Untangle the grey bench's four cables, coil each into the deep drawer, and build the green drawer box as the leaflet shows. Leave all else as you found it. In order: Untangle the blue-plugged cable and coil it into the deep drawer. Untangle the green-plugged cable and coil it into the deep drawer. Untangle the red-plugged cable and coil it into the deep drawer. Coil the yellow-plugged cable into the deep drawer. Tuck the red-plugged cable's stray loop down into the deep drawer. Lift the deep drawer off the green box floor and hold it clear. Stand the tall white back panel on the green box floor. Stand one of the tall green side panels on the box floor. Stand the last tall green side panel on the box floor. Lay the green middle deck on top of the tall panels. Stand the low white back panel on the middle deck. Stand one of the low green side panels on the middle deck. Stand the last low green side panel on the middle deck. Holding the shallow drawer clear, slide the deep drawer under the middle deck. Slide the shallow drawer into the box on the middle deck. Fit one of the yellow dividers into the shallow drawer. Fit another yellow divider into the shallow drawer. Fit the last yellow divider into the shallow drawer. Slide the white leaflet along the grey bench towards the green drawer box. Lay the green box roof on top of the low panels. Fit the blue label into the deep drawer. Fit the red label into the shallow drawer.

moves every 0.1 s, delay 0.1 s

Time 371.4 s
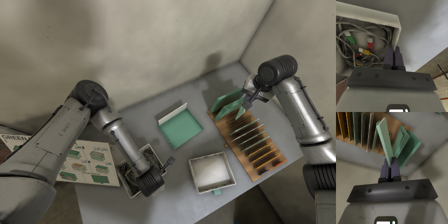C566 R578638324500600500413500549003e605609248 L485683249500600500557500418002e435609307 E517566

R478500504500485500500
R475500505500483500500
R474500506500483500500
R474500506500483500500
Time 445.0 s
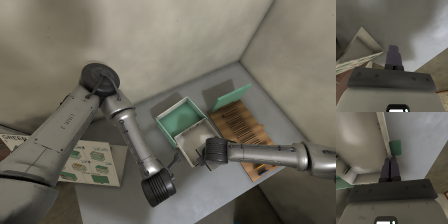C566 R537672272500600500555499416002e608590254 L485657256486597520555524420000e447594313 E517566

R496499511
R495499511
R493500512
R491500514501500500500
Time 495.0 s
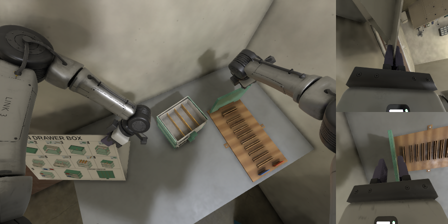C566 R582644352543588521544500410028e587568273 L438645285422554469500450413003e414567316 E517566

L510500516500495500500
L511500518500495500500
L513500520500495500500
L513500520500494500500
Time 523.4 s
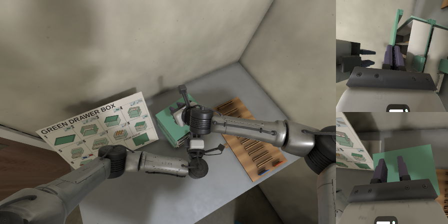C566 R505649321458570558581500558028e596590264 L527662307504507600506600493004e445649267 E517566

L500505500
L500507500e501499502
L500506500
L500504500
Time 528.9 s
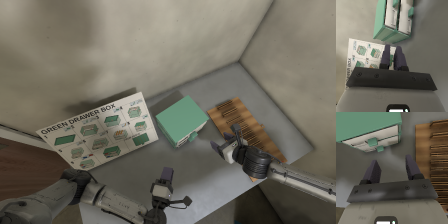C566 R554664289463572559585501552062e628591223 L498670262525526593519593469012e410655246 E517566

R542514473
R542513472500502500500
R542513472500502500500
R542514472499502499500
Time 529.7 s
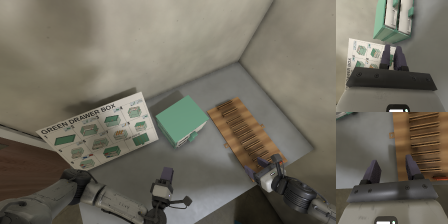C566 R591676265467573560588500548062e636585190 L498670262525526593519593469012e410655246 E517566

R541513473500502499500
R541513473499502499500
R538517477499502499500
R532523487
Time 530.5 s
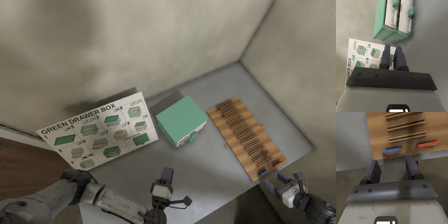C566 R616692252470574560590500544062e635589177 L498670262524526593519593469012e410655246 E517566

hold
hold
hold
hold
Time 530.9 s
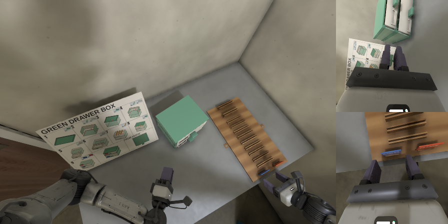C566 R615692253471574560590500544062e634591178 L498671262524526593519593469012e410655246 E517566

hold
hold
hold
hold
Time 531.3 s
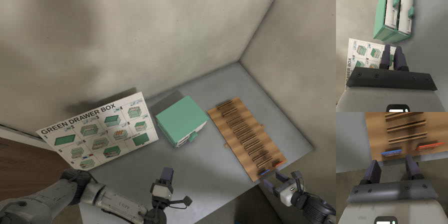C566 R615692253471574560590500544062e634591178 L498670262524526593519593469012e410655246 E517566

hold
hold
hold
hold
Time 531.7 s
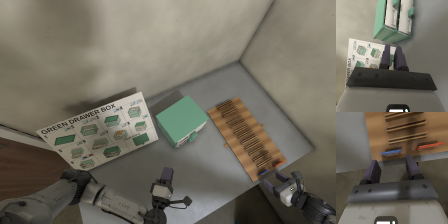C566 R615692253471574560590500544062e634591178 L498670262524526593519593469012e410655246 E517566

hold
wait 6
R499503503500500500496
R497507505
R496509507
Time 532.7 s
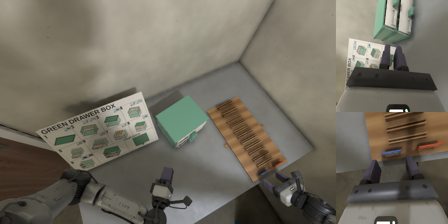C566 R615693253471574560590500544062e634591179 L498671262525526593519593469012e410655246 E517566

R497509507
R498508506
R498507505
R498504503
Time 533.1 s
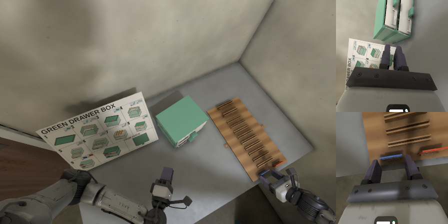C566 R614697256471574560590500544058e633595181 L498670262524526593519593469012e410655246 E517566

hold
hold
R500500500500500500496
hold
hold
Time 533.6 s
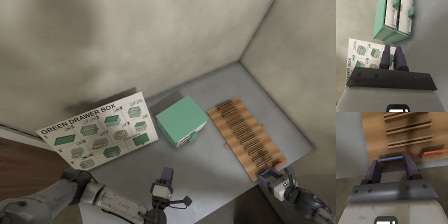C566 R613698257471574560590500544058e633596182 L498670262524526593519593469012e410655246 E517566

hold
R500500500500500500496
hold
R500500500500500500496
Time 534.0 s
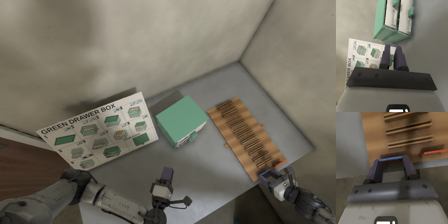C566 R613698257471574560590500544049e633596182 L498670262524526593519593469012e410655246 E517566

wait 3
R500489500
R499478500
R492476501
R482480505500499501500
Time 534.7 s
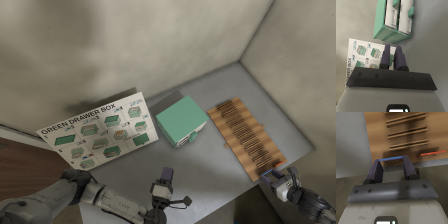C566 R613692257471575560590500544049e634592181 L498670262525526593519593469012e410655246 E517566

R467489508500498501500
R456495511501497501500
R449499513501497501500
R448499513501497500500e495519512
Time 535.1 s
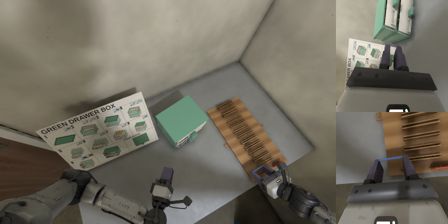C566 R597687260468574560588500547049e635591183 L498671262524526593519593469012e410655246 E517566

R448498513501497501500
R448499512501497501500
R448499513502497501500
R448499514502497501500
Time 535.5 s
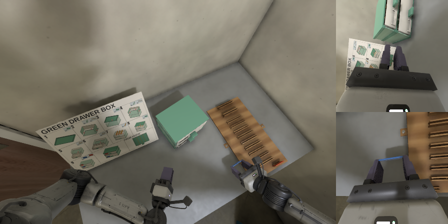C566 R575687266465573559586500550049e632600190 L498670262524526593519593469012e410655246 E517566

R448499513501497501500
R448498513501497500500
R449499513501497500500
R450499512501497501500
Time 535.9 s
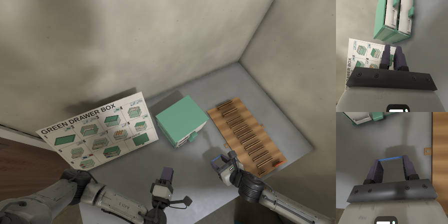C566 R552686272462571559584500554049e626611200 L498670262524526593519593469012e410655246 E517566

R458499510501497501500
R465500509501498500500
R468501513501499499500
R467503517502499499500
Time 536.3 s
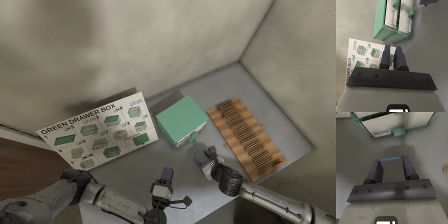C566 R534686277460570559582499557049e618620211 L498670262524526593519593469012e410655246 E517566

R472505519502499498500
R479506519502499497500
R486506517503499497500e483511513
R489505515502500497500e486510509
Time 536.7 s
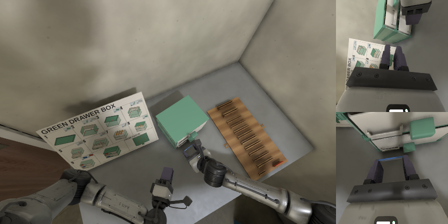C566 R523688285461569560581495559049e609627221 L498670262524526593519593469012e410655246 E517566

R494503508e492505506
hold
R501500500501500500500
hold
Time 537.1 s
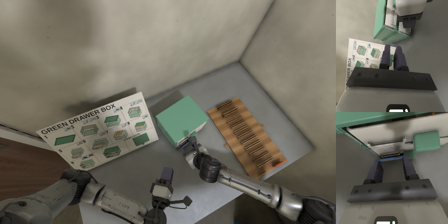C566 R521689288463569561581492558049e605629224 L498670262524526593519593469012e410655246 E517566

R499500500500500500500
hold
hold
hold
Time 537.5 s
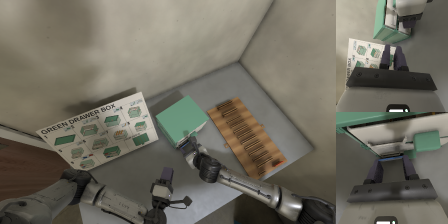C566 R520690289463569562581492558049e605629223 L498670262525526593519593469012e410655246 E517566

R498500503503500500500
R496500506505500499500
R494500507506500499500
R494500508506500499500
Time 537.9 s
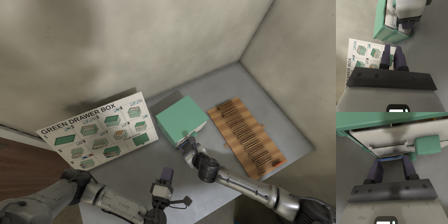C566 R519689290463566565581488558049e604631223 L498670262524526593519593469012e410655246 E517566

R495502506505499499500
R496503505
R499506503
R499507501
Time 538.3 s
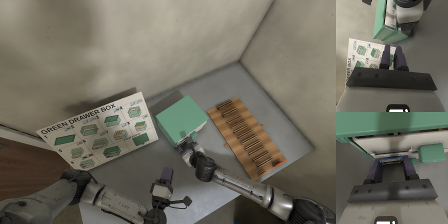C566 R517691293463563568580484558050e601633223 L498670262524526593519593469012e410655246 E517566

R497505499
R496502498
R497501498500501499500
R498500499
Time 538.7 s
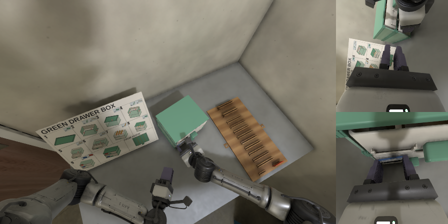C566 R517692292464563568580484558049e600634222 L498670262524526593519593469012e410655246 E517566

hold
R499500501499500501500
R499501501498500502500
R500502501496500503500
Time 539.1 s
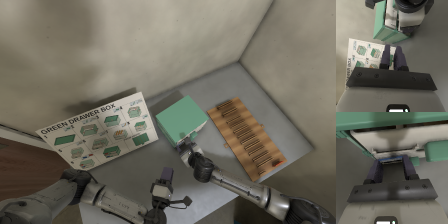C566 R516692292464564568581484557049e599635223 L498670262525526593519593469012e410655246 E517566

R500503501495500504500
R500503501495500504500
R500502501495500503500
R499502501496500502500
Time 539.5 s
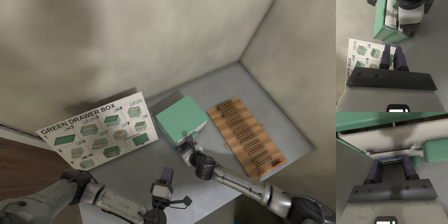C566 R517693292460566563581493558049e601633224 L498670262525526593519593469012e410655246 E517566

hold
hold
R499500501
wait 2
R499502502498501501500
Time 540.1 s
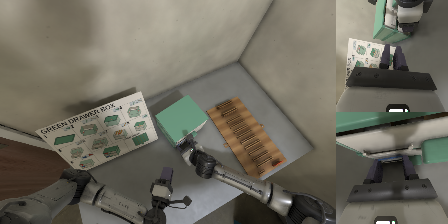C566 R517694292459567562581495558049e601632226 L498670262525526593519593469012e410655246 E517566

R500504502496501501500
R500504502496500500500
R500503502497500500500
hold
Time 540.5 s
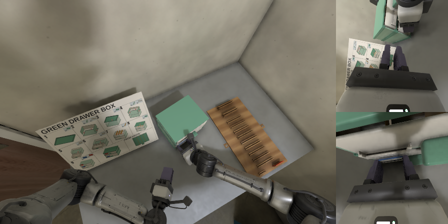C566 R517695292458570558581499559049e601631227 L498670262525526593519593469012e410655246 E517566

R500501502
hold
hold
R500500502500501500510
R500500502500501500504
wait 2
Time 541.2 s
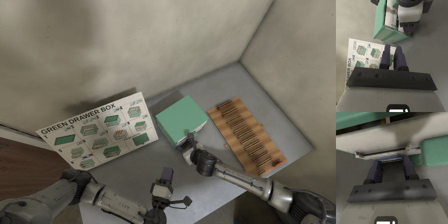C566 R517695292458570558581500558049e601630228 L498670262525526593519593469012e410655246 E517566

hold
R499500502
R500498500
R502494496
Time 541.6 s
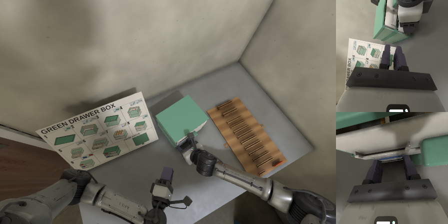C566 R517695292459570558581500558053e601630228 L498670262525526593519593469012e410655246 E517566

R506489491500500500500
R509485486
R514482484500500500509
R521481482
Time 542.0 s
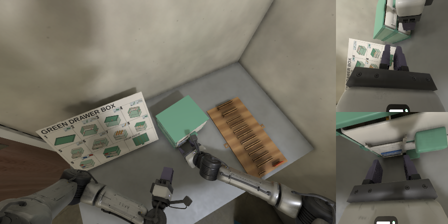C566 R520690288459570558581500558053e605628225 L498670262525526593519593469012e410655246 E517566

R532486482500501500500
R542493485499502499500
R548498487499502499500
R551500489499502500500
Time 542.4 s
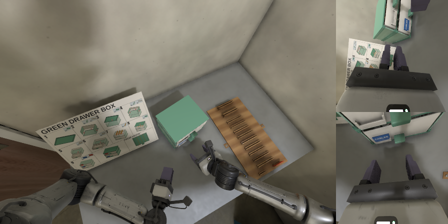C566 R535685280460571558583500557062e616620216 L498670262525526593519593469012e410655246 E517566

R552500488499502500500
R552500488
R551501488500502500500
R552500489500503500500
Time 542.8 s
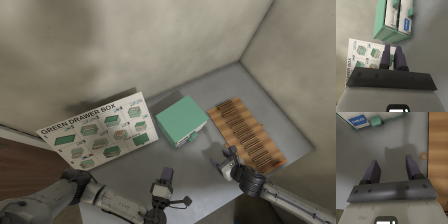C566 R558685275462572558584500554062e627609205 L498670262525526593519593469012e410655246 E517566

R552500488499502499500
R552500488499502499500
R552500489499502499500
R552501488499502500500
